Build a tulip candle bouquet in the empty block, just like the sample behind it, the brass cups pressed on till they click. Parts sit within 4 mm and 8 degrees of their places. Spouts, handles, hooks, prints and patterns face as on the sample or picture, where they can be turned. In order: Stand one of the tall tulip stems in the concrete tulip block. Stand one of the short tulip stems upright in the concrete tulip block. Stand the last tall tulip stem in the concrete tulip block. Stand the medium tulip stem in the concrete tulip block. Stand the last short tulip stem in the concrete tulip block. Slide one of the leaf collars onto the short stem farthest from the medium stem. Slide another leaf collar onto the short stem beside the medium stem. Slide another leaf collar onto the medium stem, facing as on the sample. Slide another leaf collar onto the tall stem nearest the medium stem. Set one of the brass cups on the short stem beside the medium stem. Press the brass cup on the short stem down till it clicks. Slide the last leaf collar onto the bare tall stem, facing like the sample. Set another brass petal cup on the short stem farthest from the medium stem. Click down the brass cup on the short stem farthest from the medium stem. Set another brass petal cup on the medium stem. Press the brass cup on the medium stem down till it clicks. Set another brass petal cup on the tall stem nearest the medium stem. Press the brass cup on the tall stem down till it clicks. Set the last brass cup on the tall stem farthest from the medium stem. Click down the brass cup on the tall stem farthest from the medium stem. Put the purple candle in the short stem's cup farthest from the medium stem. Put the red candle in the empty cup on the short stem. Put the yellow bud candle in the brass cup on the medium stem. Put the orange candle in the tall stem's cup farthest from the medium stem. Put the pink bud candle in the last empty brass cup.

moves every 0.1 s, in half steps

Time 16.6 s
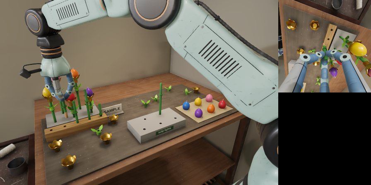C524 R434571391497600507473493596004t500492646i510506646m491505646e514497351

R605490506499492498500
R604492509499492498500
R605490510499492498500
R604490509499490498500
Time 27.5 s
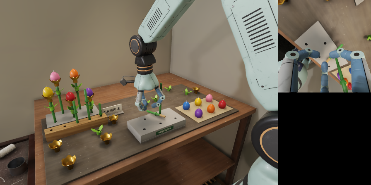C524 R509592406507600498563497577028t500478633i519511633m481511633e546477353

R495504512500528496500
R495502512501528497500
R498502513503528496500
R499504512503528496500
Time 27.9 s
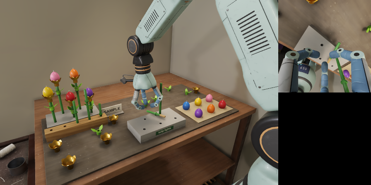C524 R508593409510599496578495562028t500478633i519511633m481511633e544479355

R498504513501528497500
R498504513501526497500
R499504512500526496500
R501504511503526496500
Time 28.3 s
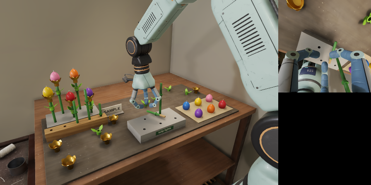C524 R508593412511599495589492545028t500478633i519511633m481511633e543481358

R501504511503526496500
R501502511503526496500
R501504511501524497500
R503504510500524496500
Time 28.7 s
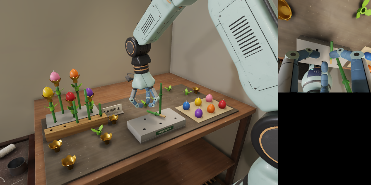C524 R508594414513599494596489526028t500478633i519511633m481511633e542483360

R503504510502524495500
R500504509503522496500
R502504508503522496500
R504504507503520496500
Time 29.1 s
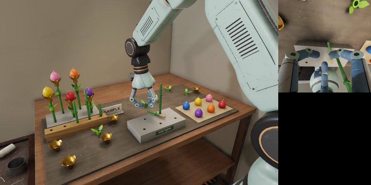C524 R508595416515599493599486509028t500478633i519511633m481511633e541484362

R502502508501520497500
R502502508501520497500
R505504509503524496500
R506506508504528495500
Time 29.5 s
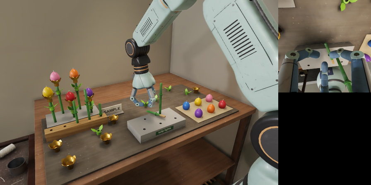C524 R509596418516598491598484492028t500478633i519511633m481511633e540485364

R506506508502526495500
R504504507502522495500
R503502505503514496500
hold
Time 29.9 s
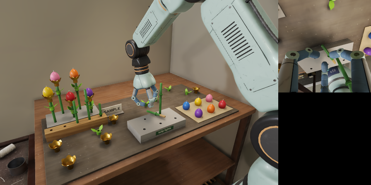C524 R510597419517598490595481476028t500478633i519511633m481511633e540487366

R500500500
hold
hold
R503516496501496502500
R506532495504494503500
